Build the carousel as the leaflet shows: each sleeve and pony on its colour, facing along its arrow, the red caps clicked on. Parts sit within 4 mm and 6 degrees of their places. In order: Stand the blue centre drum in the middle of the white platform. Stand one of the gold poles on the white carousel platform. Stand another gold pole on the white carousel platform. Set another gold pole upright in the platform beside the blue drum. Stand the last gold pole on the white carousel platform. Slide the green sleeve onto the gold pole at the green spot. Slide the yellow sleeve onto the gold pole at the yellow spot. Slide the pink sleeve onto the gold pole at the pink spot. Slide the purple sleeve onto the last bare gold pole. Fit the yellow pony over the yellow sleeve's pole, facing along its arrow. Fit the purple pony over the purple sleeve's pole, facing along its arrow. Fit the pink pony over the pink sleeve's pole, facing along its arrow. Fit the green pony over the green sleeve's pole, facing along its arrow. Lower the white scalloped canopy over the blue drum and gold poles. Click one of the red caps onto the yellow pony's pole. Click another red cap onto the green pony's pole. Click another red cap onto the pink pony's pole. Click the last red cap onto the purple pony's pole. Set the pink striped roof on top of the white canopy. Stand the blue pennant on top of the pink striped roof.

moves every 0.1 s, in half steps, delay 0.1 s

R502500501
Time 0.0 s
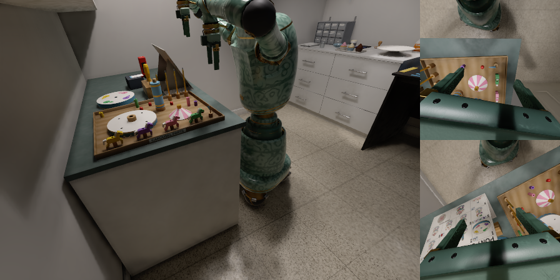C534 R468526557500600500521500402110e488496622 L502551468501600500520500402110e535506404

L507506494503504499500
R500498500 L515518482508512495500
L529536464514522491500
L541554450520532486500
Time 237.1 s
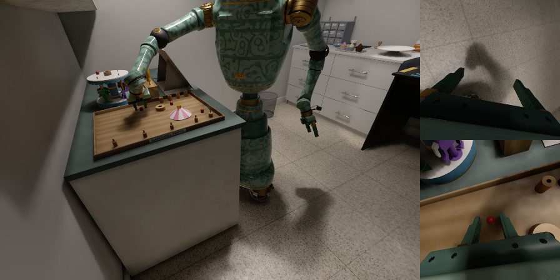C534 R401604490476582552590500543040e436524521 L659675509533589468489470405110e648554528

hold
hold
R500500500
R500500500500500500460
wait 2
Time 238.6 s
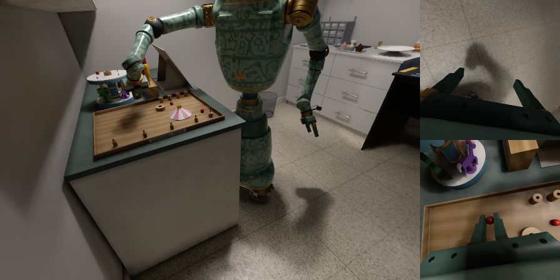C534 R400585490469582548585501553017e429510528 L659675509533589468489470405110e648554528

R460396515502466500500
R437414525502464500500
R418436532502464500500
R403460539502464500500
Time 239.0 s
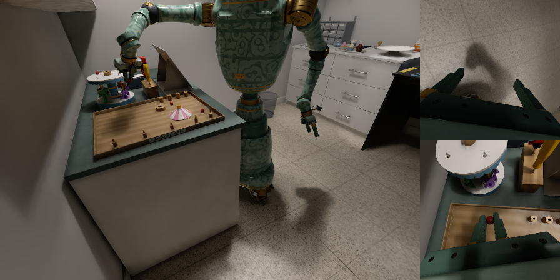C534 R392564492459582540570500572017e426496539 L659675509533589468489470405110e648554528

R396478544500464500500
R396492546500466502500
R394496546500468502500
R398500544500472502500
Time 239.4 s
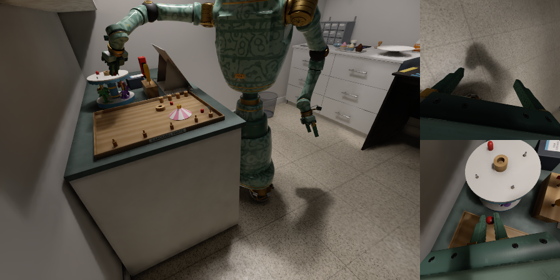C534 R371558501450582529550499587017e423495551 L659675509533589468489470405110e648554528

R404500541500478502500
R425500533500484502500
R449498522
R473500511500496502500
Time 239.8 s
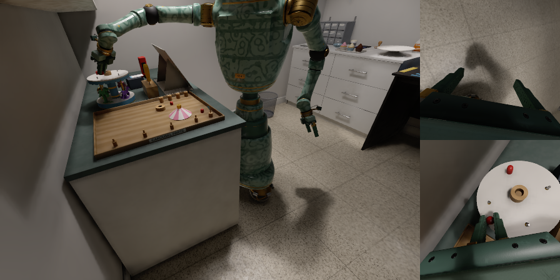C534 R352558509446581521535499594017e423498556 L659675509533589468489470405110e648554528

hold
R500500500
hold
R500498502
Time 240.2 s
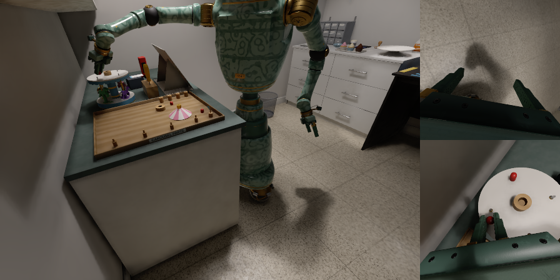C534 R348558510445581520533500594017e423499556 L659675509533589468489470405110e648554528

R491500505
R481502508498500500500
R477502509
R477504509498500498500
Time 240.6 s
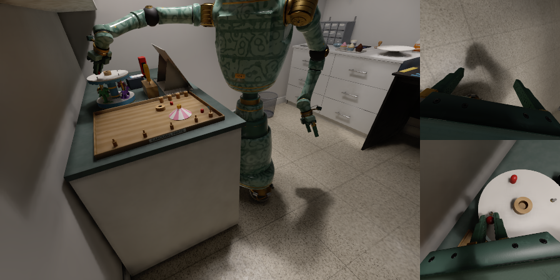C534 R346559512445581519533500594017e423500555 L659675509533589468489470405110e648554528

R479508510
R485512508
R491512505
R496512502498500500500
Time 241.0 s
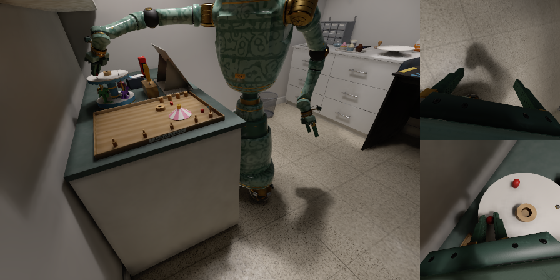C534 R342561513446582519533500594017e423502553 L659675509533589468489470405110e648554528

R500512500
R500510500
hold
hold
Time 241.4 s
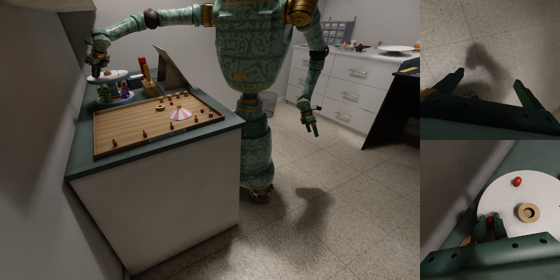C534 R342563513446582518533501594017e423503553 L659675509533589468489470405110e648554528

hold
R500506500
R500514500
R498518502
R496516502
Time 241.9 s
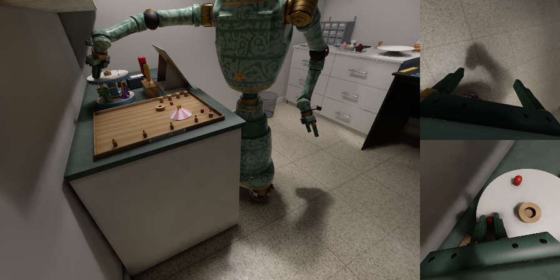C534 R341565513446582518533501594017e423504552 L659675509533589468489470405110e648554528

R498518502
hold
R502506500
R504496500
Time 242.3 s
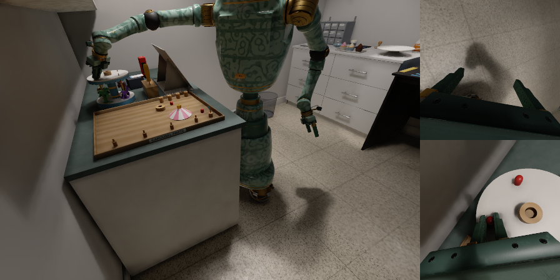C534 R341565513445582518533501594017e423504552 L659675509533589468489470405110e648554528

R502484500
R500472500
R502476498
hold
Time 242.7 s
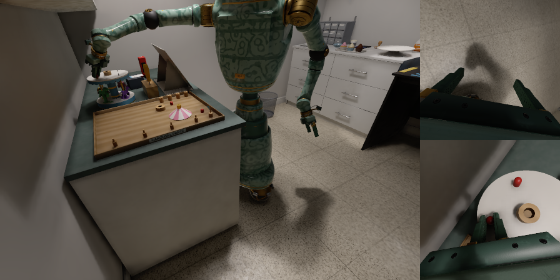C534 R342562513446582518533501594017e423503553 L659675509534589468489470405110e648554528

hold
hold
hold
R502508500
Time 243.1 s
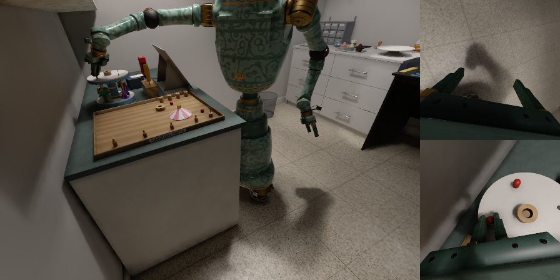C534 R342561513446582519533501594017e423502553 L659675509533589468489470405110e648554528

R500518500
R500518500
R500512500
R500506500
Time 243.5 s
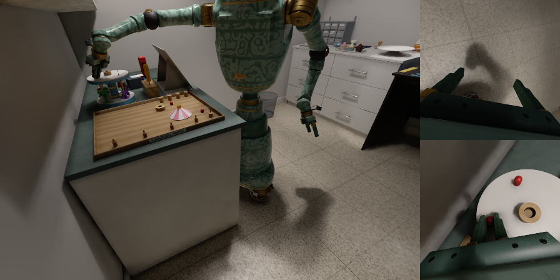C534 R342564513446582518533501594017e423504552 L659675509533589468489470405110e648554528

hold
hold
hold
R500498500500500500517
R500496498
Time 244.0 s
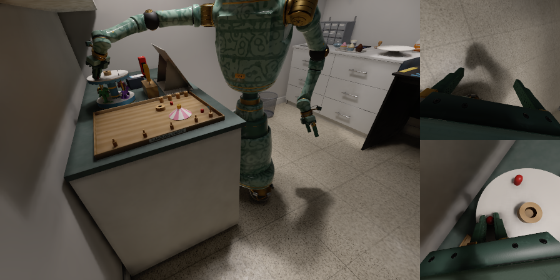C534 R342565513446582518533501594017e423504552 L659675509533589468489470405110e648554528

R500480498
R502460500
R508444501
R520444498500504500500
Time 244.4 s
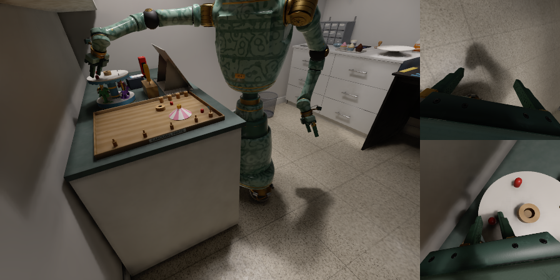C534 R342561513446582518533501594034e423502553 L659675509533589468489470405110e648554528

R553468494500510502500
R590502489502514504500
R608528487503520504500e501488524
R615542486503524504500e500494500
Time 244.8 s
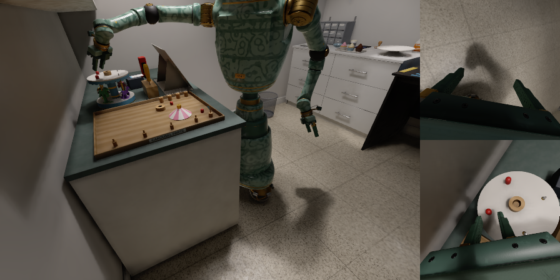C534 R352554512446581521538501592034e423497559 L659675509533589468489470405110e648554528

R613550485505528507500e500500480
R614552488505530507500e500506466
R614552490505532505500e502508454
R614552490507532505500
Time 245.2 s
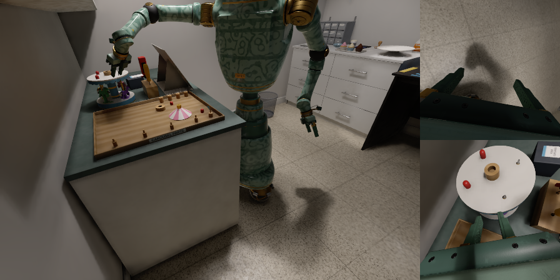C534 R375563509447578533555501584034e423496557 L659675509533589468489470405110e647554528

R614554488507534507500
R614552488507534507500
R614552488507532505500
R614552488508532503500
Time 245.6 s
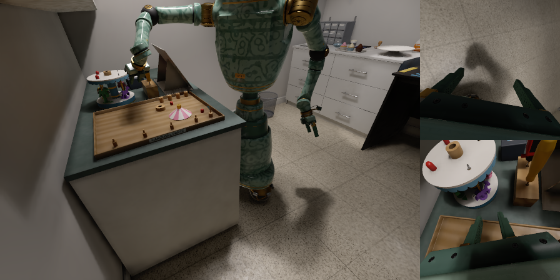C534 R401575507453573550574501567034e425501541 L659675509533589468489470405110e647554528

R614552488508530503500
R616552488508528503500
R614552488506524503500
R608550487504520500500
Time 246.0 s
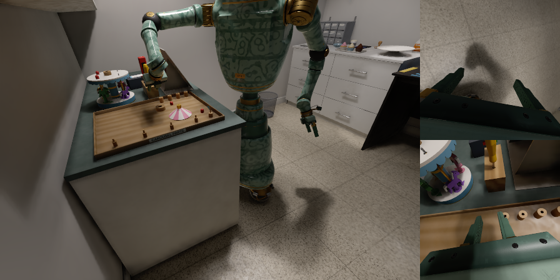C534 R421584505461569561585501553034e428508531 L659675509533589468489470405110e647554528

R588540490504514500500e528532453
R559528493502508500500
R533514496
R512506499500502498500
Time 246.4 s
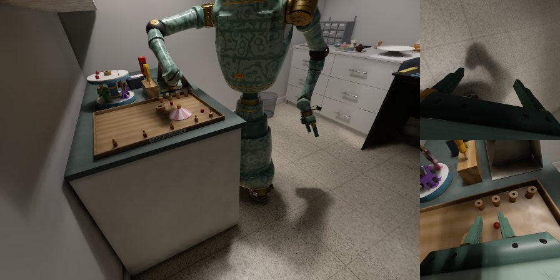C534 R439592502467567567590501544034e434515522 L659675509533589468489470405110e648554528

hold
hold
R500522504500500500506
R497544506
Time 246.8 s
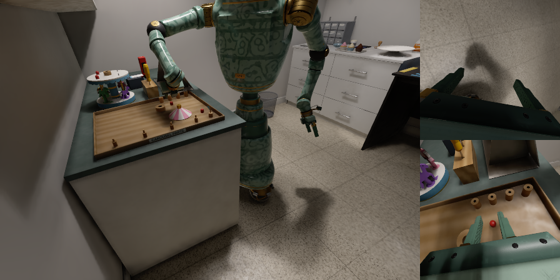C534 R441593502468567567590500543034e434517521 L659675509533589468489470405110e648554528

R497554506
R498546502
R500530500
hold
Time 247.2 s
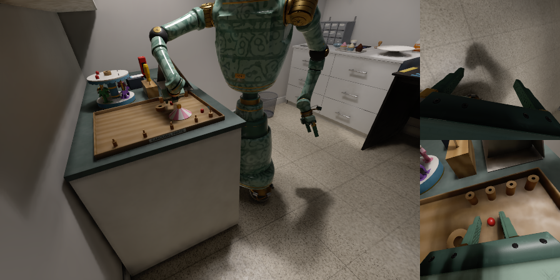C534 R440603503468567567590500543040e436523521 L659675509533589468489470405110e648554528

hold
hold
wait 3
R498498500
hold
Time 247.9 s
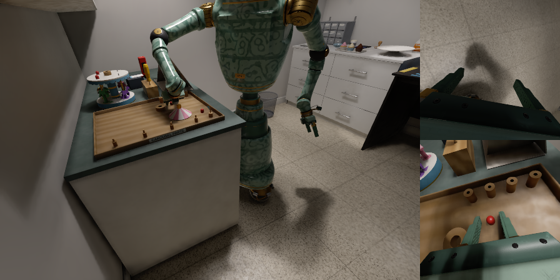C534 R440604503468567567590500543040e436524521 L659675509533589468489470405110e648554528

hold
hold
R502500500500500500460
hold
hold
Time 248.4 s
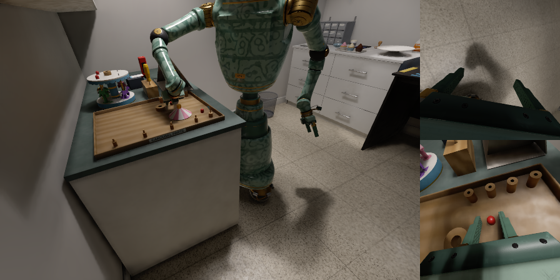C534 R440604503468567567590500543022e436524521 L659675509533589468489470405110e647554528

hold
R500486500
R500464500
R496434500
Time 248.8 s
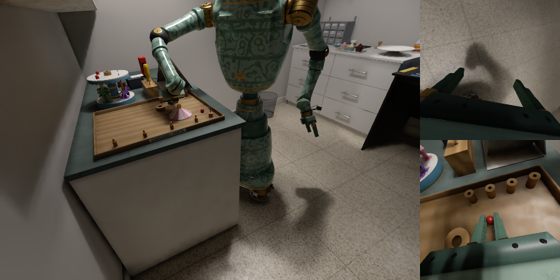C534 R440602503468567567590500543016e436523521 L659675509533589468489470405110e648554528

R494406503
R485390508500502500500
R470388518
R448400532
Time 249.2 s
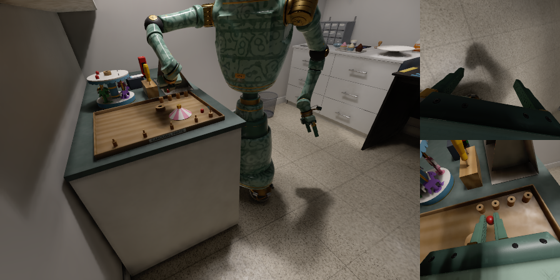C534 R438583504468568566590501543016e432510524 L659675509533589468489470405110e647554528

R426416543
R411438554
R400456558
R396470560
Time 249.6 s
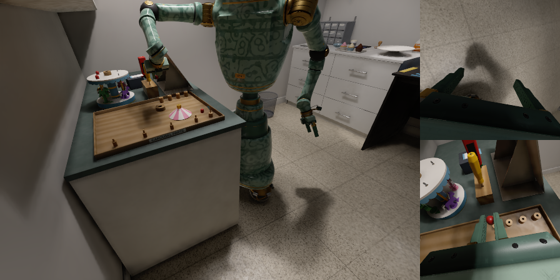C534 R422567513468568567590500543016e427495536 L659675509533589468489470405110e647554528

R394476560
R394480562
R394480562
R394480562
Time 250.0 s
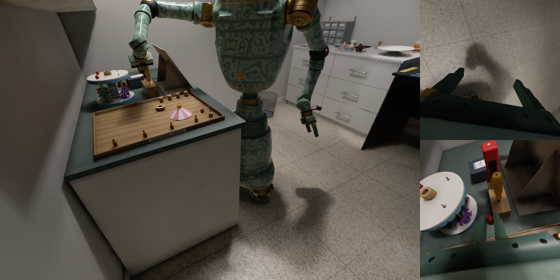C534 R401563525469567567591500542016e424491550 L659675509533589468489470405110e647554528

R392480562
R392480562
R392478564
R394478562
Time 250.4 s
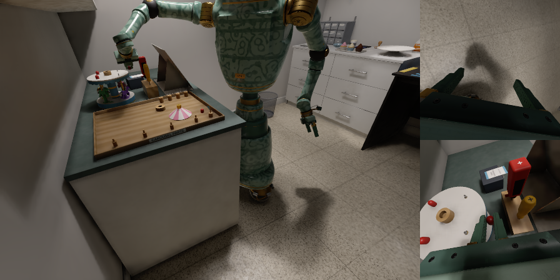C534 R379559537469567567591500542016e423491560 L659675509533589468489470405110e648554528

R398480560
R411482552
R431486540
R457490523
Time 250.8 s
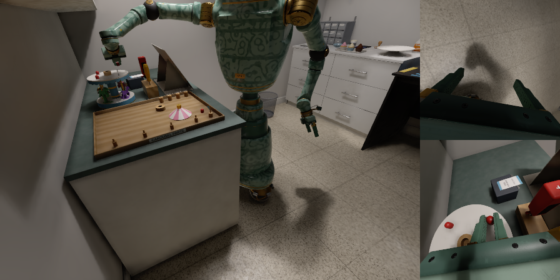C534 R359555549469567567591500542016e423493562 L659675509533589468489470405110e648554528

R480494512
hold
hold
hold
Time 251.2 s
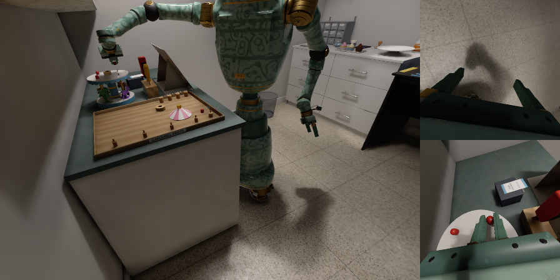C534 R356554551468567567590501543016e423494562 L659675509533589468489470405110e648554528

R500512500
R500524500502500500500
R500530502
R500528502502500500500
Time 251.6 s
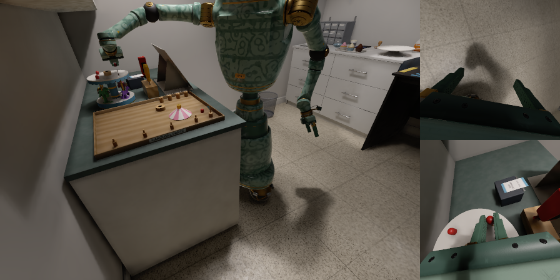C534 R355558551468566568590500543016e423496560 L659675509533589468489470405110e648554528

R502522502
R502514500
R500512500
R500510500
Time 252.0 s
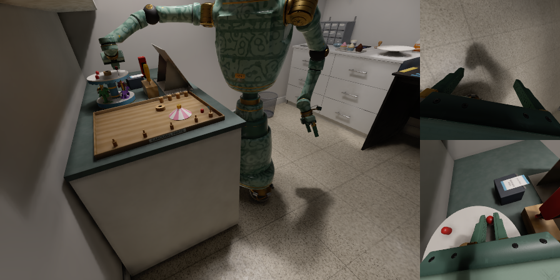C534 R356562551468566568590500543016e422498560 L659675509533589468489470405110e648554528

R500506500
hold
hold
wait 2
R500506500
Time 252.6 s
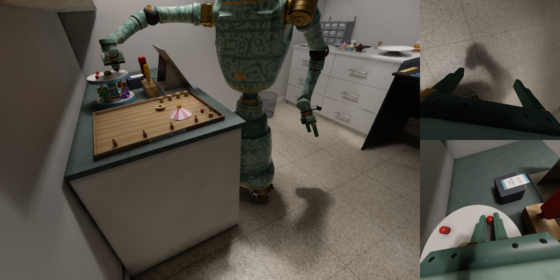C534 R355563551468566568590500543016e422499559 L659675509533589468489470405110e648554528

R500512502
R500516504
R500518504
hold
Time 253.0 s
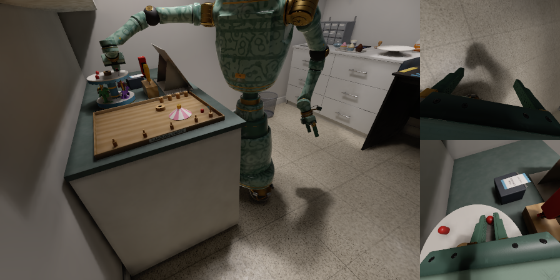C534 R356564551467565568590501543016e422500559 L659675509533589468489470405110e647554528

hold
R500508502
R500500500
R500486500
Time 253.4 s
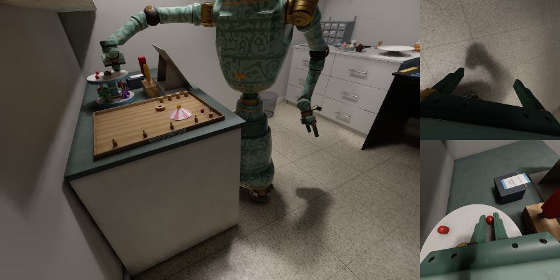C534 R355564551467565568590500543016e422500559 L659675509533589468489470405110e647554528

R502476500
R502478498
hold
R500498500
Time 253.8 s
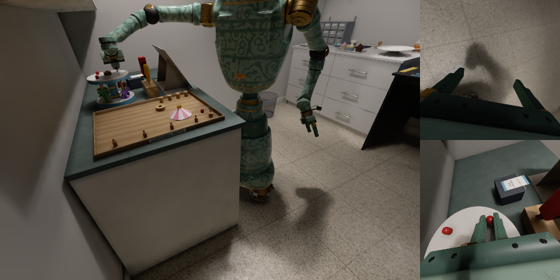C534 R356561551468566568590500543016e423498560 L659675509533589468489470405110e648554528

hold
hold
R500506500
R500516498
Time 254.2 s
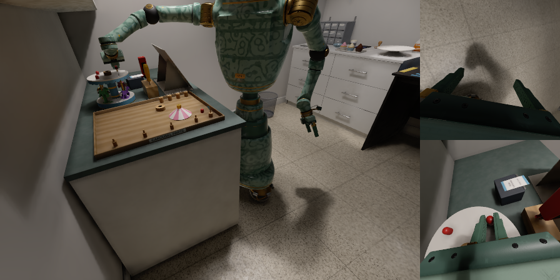C534 R355561551468566568590500543016e423498560 L659675509533589468489470405110e648554528

R500518498
R500514500
R500508500
hold
